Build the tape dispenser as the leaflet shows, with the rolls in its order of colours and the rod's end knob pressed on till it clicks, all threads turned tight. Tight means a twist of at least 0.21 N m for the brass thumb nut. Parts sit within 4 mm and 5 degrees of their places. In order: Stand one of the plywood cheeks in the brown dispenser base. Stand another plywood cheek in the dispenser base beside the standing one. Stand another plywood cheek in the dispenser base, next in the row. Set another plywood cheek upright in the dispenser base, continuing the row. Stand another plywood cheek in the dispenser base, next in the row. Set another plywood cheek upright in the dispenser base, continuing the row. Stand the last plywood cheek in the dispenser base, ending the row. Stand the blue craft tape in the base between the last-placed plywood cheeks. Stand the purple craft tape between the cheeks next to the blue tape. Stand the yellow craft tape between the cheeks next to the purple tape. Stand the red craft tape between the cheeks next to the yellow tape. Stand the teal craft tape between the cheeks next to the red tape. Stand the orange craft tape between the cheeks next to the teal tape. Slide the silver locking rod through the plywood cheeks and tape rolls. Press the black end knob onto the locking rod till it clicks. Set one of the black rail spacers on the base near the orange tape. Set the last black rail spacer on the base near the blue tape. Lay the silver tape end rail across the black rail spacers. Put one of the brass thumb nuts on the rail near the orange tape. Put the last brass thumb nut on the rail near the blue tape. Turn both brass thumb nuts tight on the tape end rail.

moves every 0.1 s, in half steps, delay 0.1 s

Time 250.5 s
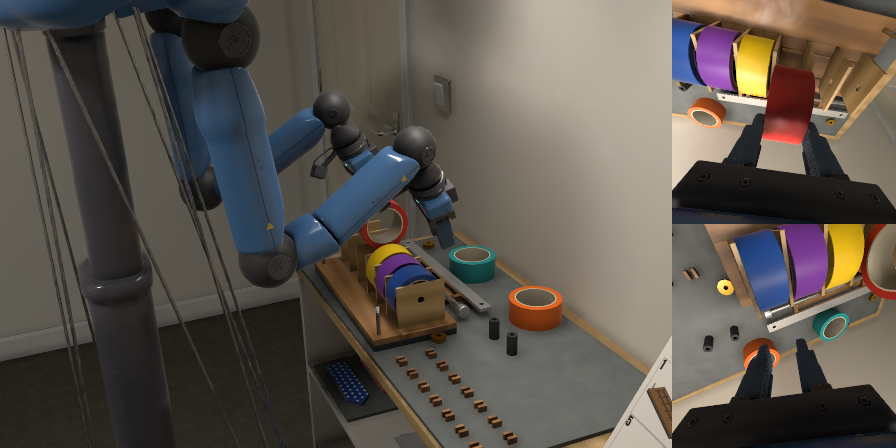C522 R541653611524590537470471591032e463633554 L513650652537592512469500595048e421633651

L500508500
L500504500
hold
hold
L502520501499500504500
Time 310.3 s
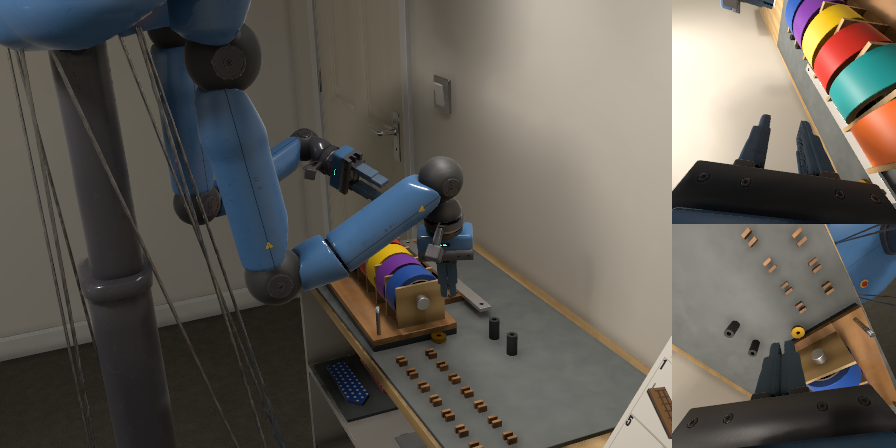C522 R540667581506598517401503517005e465640552 L517649670573537443483591537035e417640649

R522486470511534504500 L554510415535506515500
R520486469512532502500 L556508416534506517500
R520486469512532502500 L556508416534504517500
R522484470512534502500 L556508416534504517500
R522484470512534502500 L556508416534506517500
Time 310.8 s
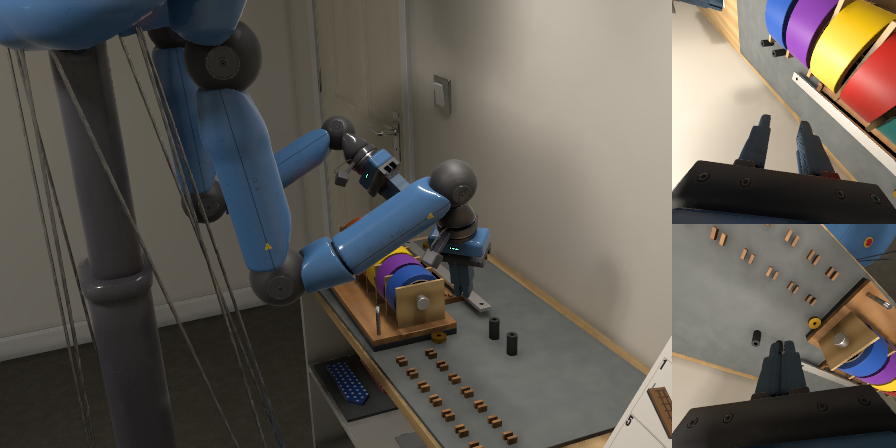C522 R546663573510596526412497547005e467640551 L532652646563564456473571565035e421640651

R522486470512534502500 L555508418534506517500
R524486468510534502500 L553506417534506517500
R522484468510532502500 L553504417534506517500
R522484468511532504500 L553504419534504517500
R522486470511534504500 L553506419532504516500
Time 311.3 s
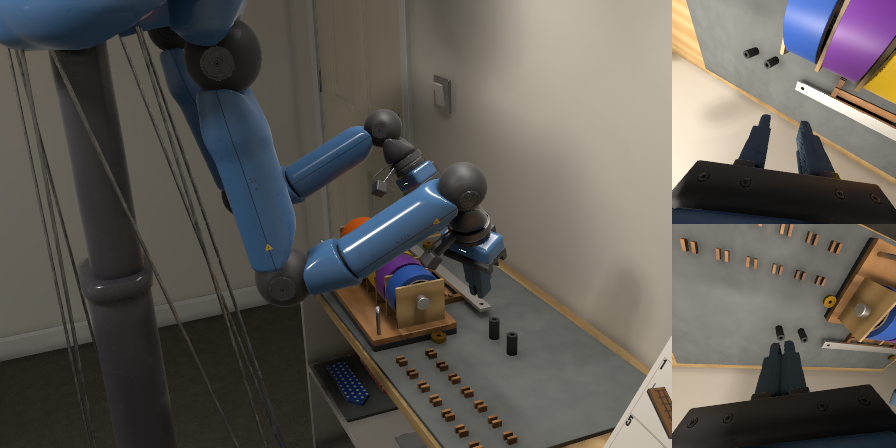C522 R552659564518593532431489572005e470639549 L547653624550584478468542585035e443637648

R522486468512534502500 L552520421532506516500
R522484468512534502500 L548538426531506515500
R522484468512534502500 L540564438526504511500
R520486469512532502500 L533586450522502510500
R515488476508526501500 L524600462516502508500
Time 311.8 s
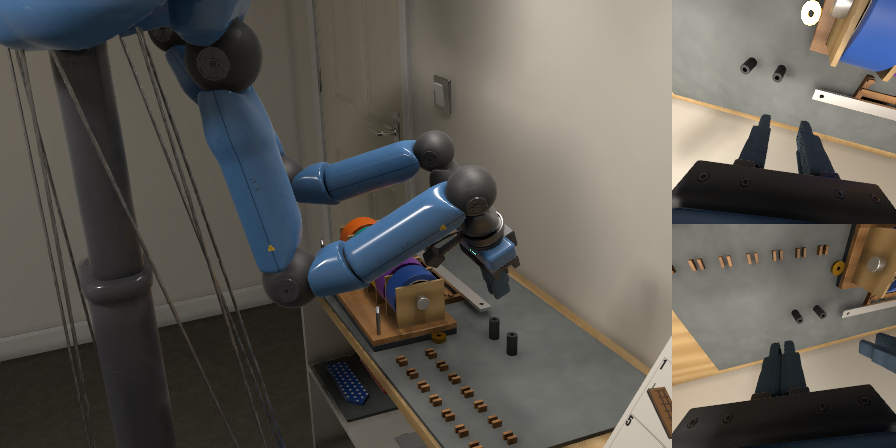C522 R558655556526590535458478588005e473639547 L560665604537593501467512594035e464626633

R512490483506520502500 L520600469512502507500
R507494492504510501500 L514584478509502505500
L511560487506502502500
L504534495
hold
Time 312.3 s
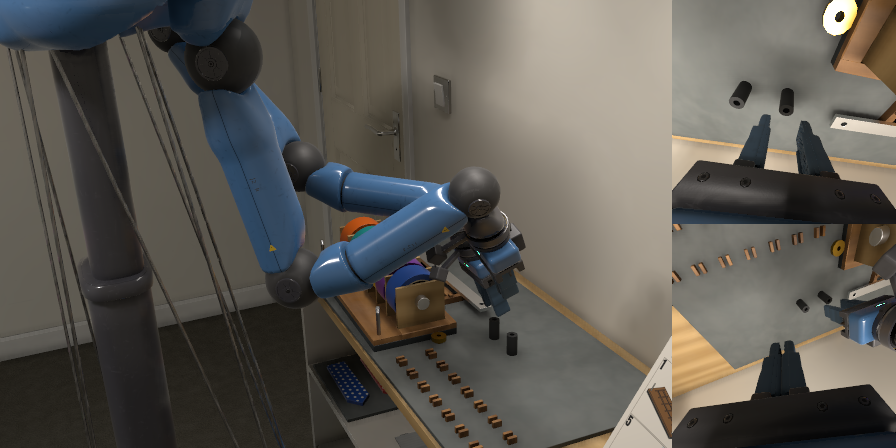C522 R561654552529589536469473591005e474638545 L565686597532594511469500595035e474616624

hold
hold
L499518502
L499536502
L499538502
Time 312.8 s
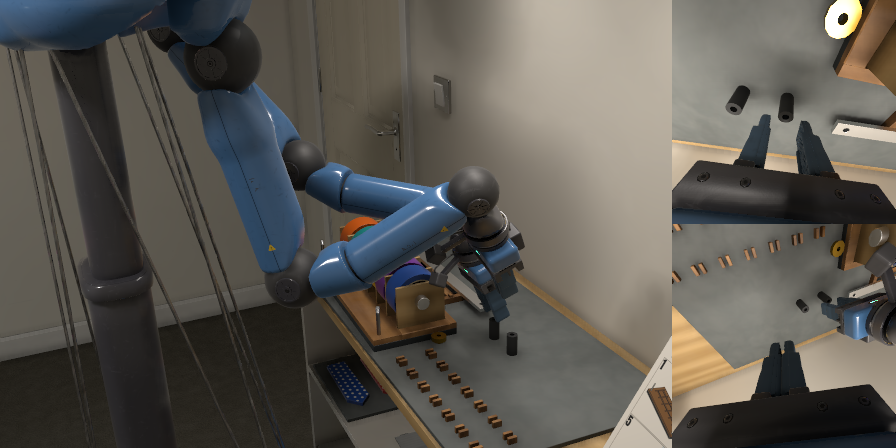C522 R561654552529589536469474591005e474638545 L564690597533594510469500595035e475616624

L500532500
L497520501
hold
hold
L500498500502500501466
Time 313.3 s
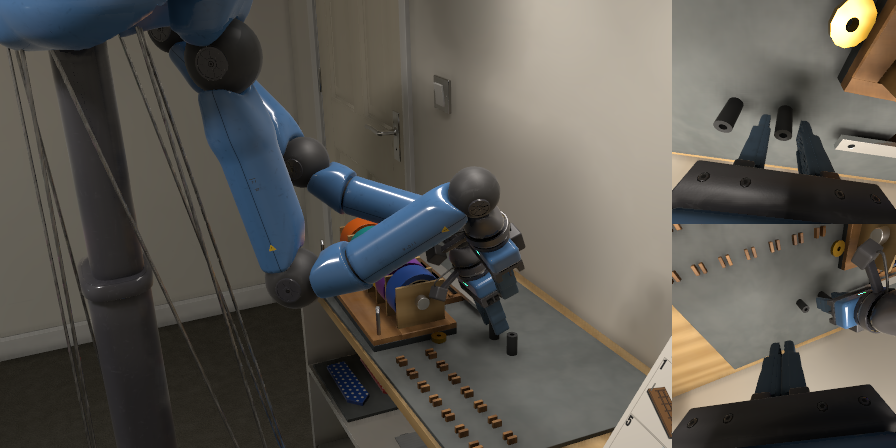C522 R561654552529589536468474591005e474638545 L564695597533594510469500595035e476614624

hold
hold
hold
hold
hold
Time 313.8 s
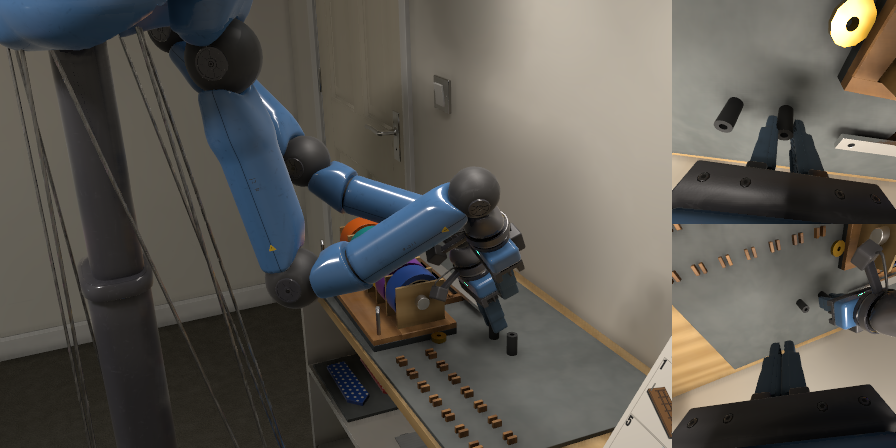C522 R561654552529589536469474591005e474638545 L564695597532594511469499595019e477614623

L498496499
L500472500
R499502502500500500531 L499446502
R503516514496500501500 L490420509
R508534531490500503500 L481404518
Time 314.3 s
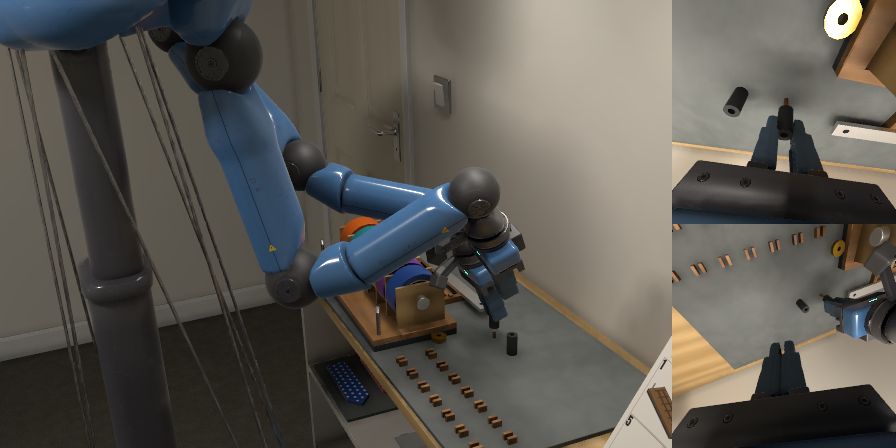C522 R561655553529589535469475591012e474639546 L564684598533594511469500595019e473618625

R514552550483500505500 L474400525
R517568564481500506500 L470402530
R520574569478500507500 L463410538
R520574567478500507500 L454420549
R520572567479500505500 L442440560
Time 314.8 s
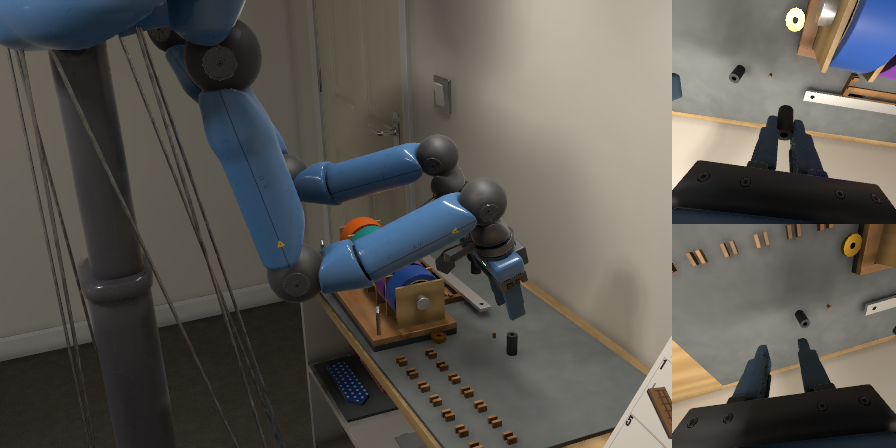C522 R566673570523596518469490595036e476638551 L554658607533594511469500595019e464626631

R517570564481500506500 L432462569
R513554552485500505500 L426482575
R509536535490500503500 L423494576
R506516519496500501500 L423500576
R501504504 L423502576
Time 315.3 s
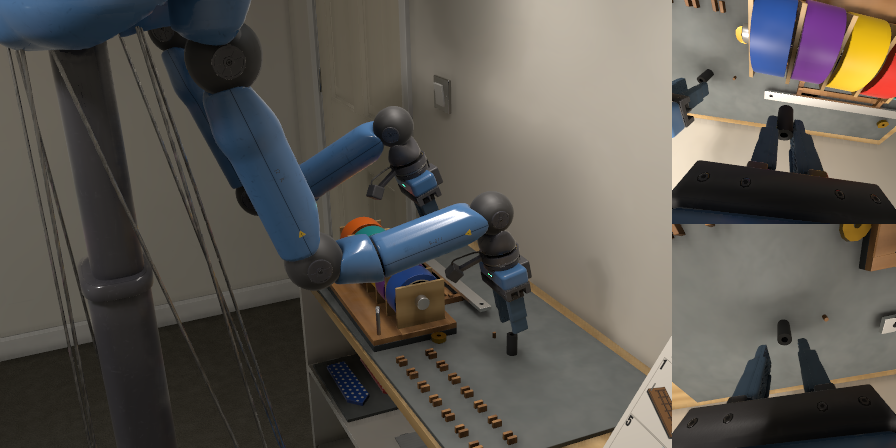C522 R569686582519598506469500595036e481636556 L537653625533594511469500595019e452634640

L423502576
L424500575
L423500576
L423502576
L425502577
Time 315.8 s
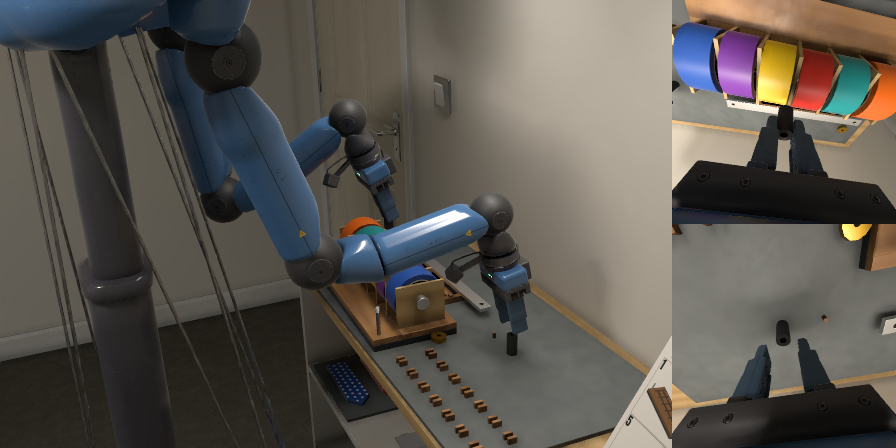C522 R569686582519598506469500595036e481636557 L514653648533594511469500595019e427640650

L425502577
L423502576
L424504575
L426514575
L428528574
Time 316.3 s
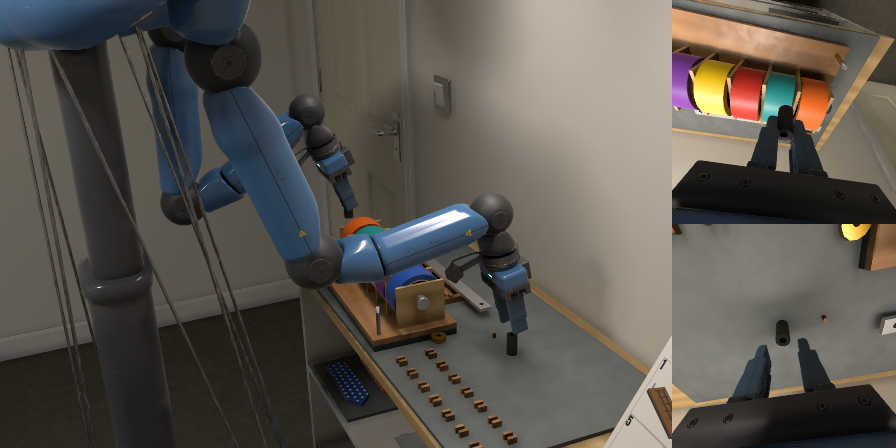C522 R569686582519598506469500595036e481636557 L495654667533594511469500595019e410640650

L436548566
L444564554
L461564537
L480552520500500500500
L492530510
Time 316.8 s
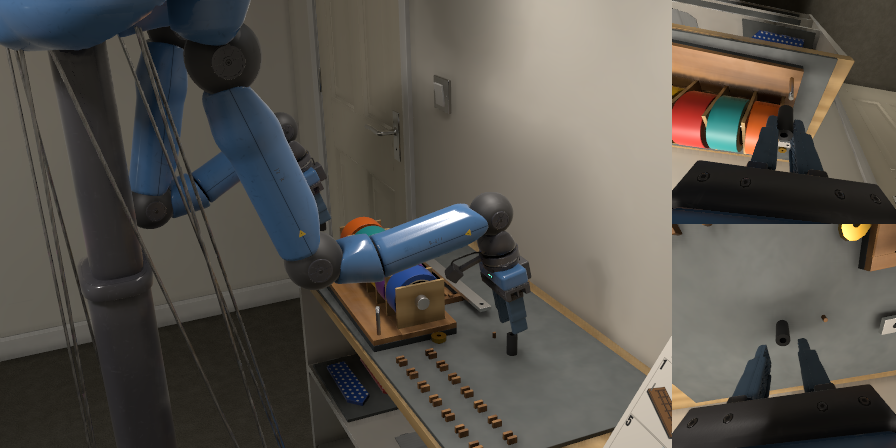C522 R569686582519598506470500595036e481636557 L480669681533594511469500595019e395636637

R502500501
L500502500
hold
R498502499
R498518499
